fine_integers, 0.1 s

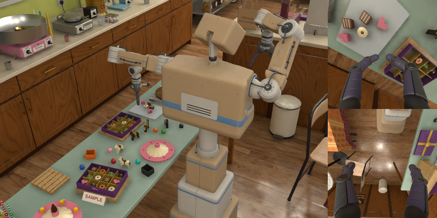R 386 -139 426, 0 0 -100, 0 100 0, 126, tips 0 -74 146, 0 74 147. L 178 584 100, 0 -1 -100, -78 -62 0, 16, tips 0 16 146, 0 -16 147. Base. Camera -1415 -617 1298, 71 45 -54, 52 -85 -3
38567,-13866,42613,2,-31402,34,12610,0,-7438,14612,0,7363,14674,17832,58438,9978,28267,-13591,15,1607,0,1643,14592,0,-1624,14693,0,0,0

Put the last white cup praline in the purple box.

38537,-13915,42626,-4,-31407,10,12610,0,-7436,14613,0,7360,14675,23549,58094,9108,27952,-14199,2,1597,0,1645,14587,0,-1658,14705,17,-6,-3
